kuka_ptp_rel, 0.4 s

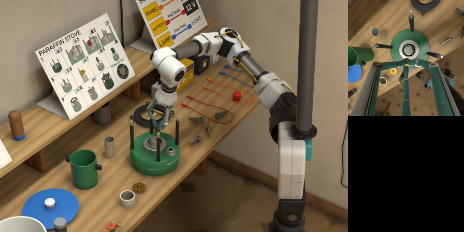R joints 122 48 -98 103 -84 94 57, 548 -186 211, 20 -9 -98, -98 3 -20, 4, tips 0 -7 199, 8 5 199, -7 4 199. Torso joints 260. Base. Camera 250 1509 1534, 11 -80 -59, -99 -15 2

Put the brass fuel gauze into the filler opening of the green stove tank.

PTP_REL {A1 -4.96, A2 5.98, A3 -1.55, A4 3.48, A5 4.06, A6 -5.68, A7 11.39}
GRIP(0.0)
